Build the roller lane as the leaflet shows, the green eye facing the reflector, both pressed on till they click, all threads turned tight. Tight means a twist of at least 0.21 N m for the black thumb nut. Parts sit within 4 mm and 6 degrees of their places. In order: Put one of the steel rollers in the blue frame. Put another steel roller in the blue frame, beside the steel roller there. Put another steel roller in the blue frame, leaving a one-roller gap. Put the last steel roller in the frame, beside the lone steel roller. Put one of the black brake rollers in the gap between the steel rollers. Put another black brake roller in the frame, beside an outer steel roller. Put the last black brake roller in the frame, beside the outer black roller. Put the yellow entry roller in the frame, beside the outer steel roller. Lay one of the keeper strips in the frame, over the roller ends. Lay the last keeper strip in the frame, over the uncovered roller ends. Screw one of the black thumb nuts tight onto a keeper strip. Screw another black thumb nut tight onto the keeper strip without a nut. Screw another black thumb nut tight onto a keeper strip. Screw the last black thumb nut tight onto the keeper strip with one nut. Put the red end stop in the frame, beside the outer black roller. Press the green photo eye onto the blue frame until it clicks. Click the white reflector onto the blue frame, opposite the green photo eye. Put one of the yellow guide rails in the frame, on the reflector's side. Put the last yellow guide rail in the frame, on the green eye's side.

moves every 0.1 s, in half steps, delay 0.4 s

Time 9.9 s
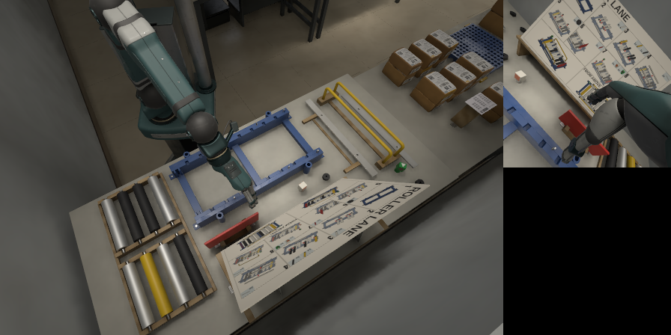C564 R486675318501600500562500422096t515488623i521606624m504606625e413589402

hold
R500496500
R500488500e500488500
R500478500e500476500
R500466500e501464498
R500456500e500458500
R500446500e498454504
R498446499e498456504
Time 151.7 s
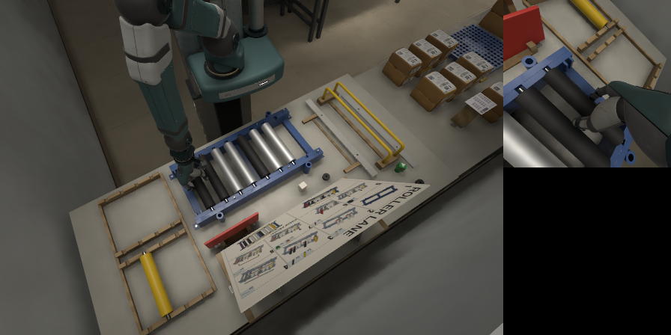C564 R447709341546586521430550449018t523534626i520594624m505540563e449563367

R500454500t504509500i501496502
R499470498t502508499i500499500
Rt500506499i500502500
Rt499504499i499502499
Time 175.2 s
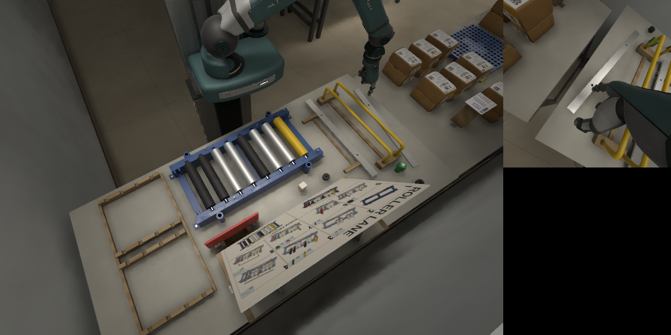C564 R610701457482581555545557431033t520537624i525629611m505540564e542578436

R479500519497476493500
R492498507
R499500503500498500500
hold
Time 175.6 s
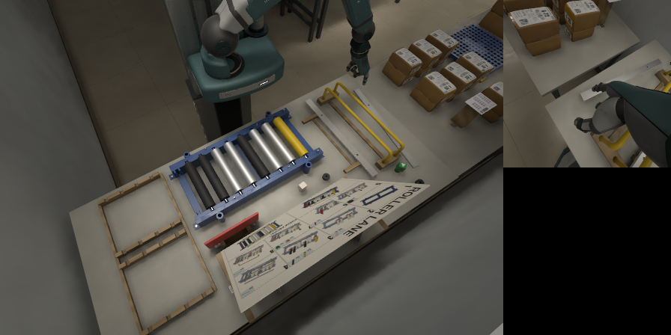C564 R600701465474586543575547453033t520537624i525629611m505540564e538573440

hold
B501500501
B509500506
B524500515
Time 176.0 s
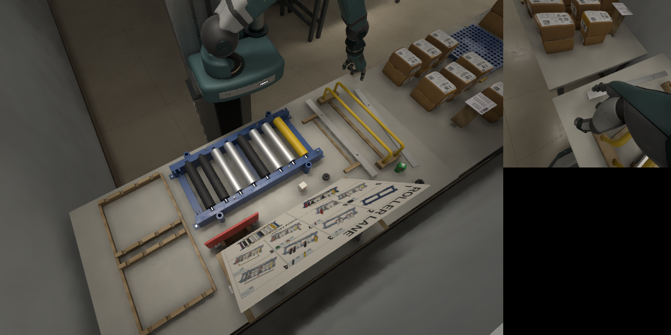C564 R599701467472587540579545458033t520537624i525629611m505540564e537573440

B540501524
R502500495 B549501529
B550501529
B542501525
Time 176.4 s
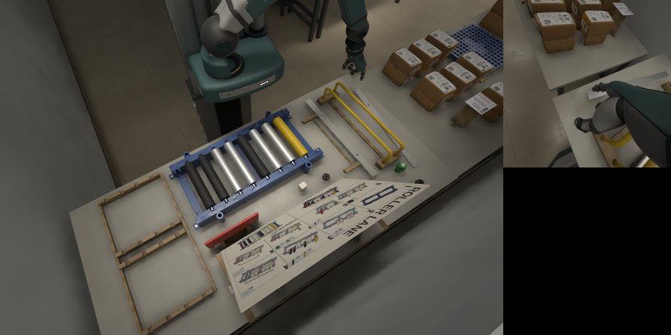C564 R599701466472587540580545459033t520537624i525629611m505540564e539573438

B526501517
B512500506
B510500499
B515500497
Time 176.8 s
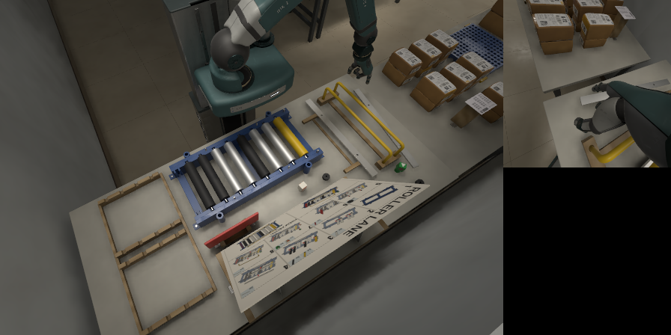C564 R605701459469587538582545465033t520537624i525629611m505540564e547573426

B516500498
hold
hold
hold
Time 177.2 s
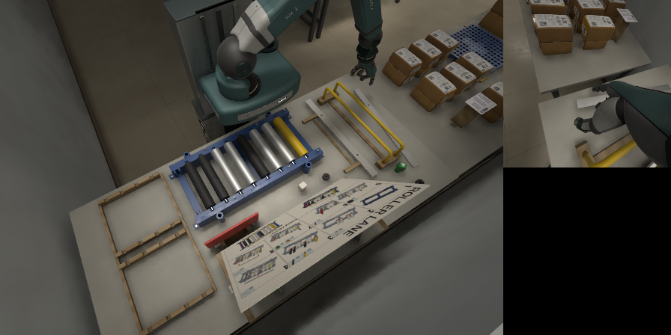C564 R607701456468587537583544467033t520537624i525629611m505540564e549573422

hold
hold
hold
hold
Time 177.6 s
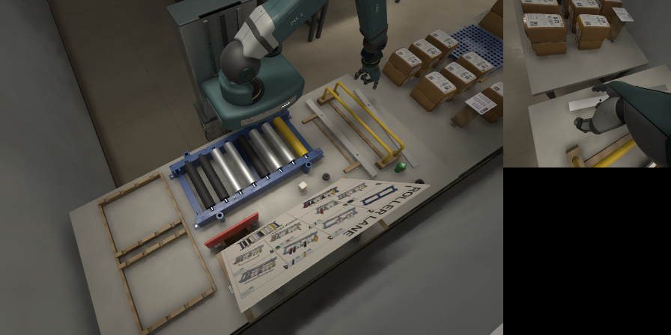C564 R609701453468587537583545467033t520537624i525629611m505540564e551573419

Ri500499501
Rt499491502i498495504m500500501
Rt497475503i494487508m501501504
Rt496460500i492481510m501502507
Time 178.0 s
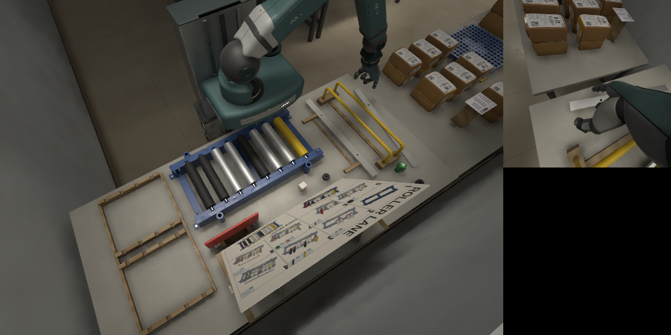C564 R609701453468587537583545467033t520537624i525629611m505540564e551573419

Rt496461496i493482508m501501506
Rm500502505
Rt499487497m500502504
hold
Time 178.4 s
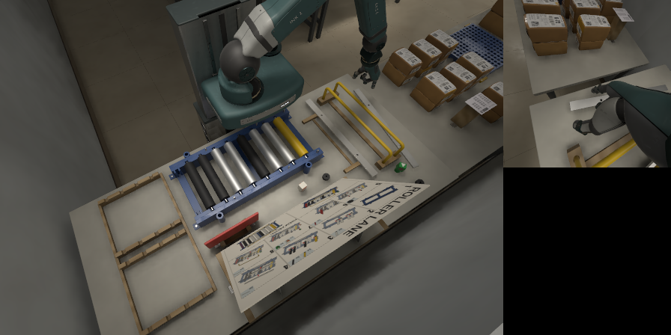C564 R609701452468587537583545467044t518521627i521620617m506541567e551573419

hold
hold
hold
hold
